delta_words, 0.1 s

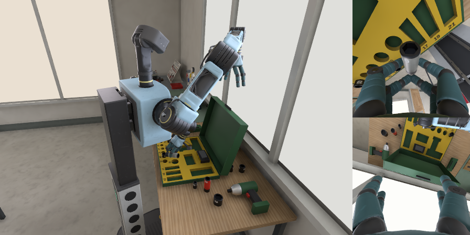R 283 279 969, 0 100 0, -48 0 88, 112, tips 19 -66 131, 19 66 131, -19 66 131, -19 -66 131. L -42 706 933, -48 88 4, -51 -24 -82, 22, tips 19 18 130, 19 -20 131, -19 -5 125, -19 5 125. Base. Camera 812, 0 45 89, 100 1 0

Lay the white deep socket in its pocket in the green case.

R right 0 tipaway 0 L right 5 down 3 near 48 tipaway 8 ccw 24 tipleft 4 close 15t499478490i499535480m500517490r500483490 B500500500
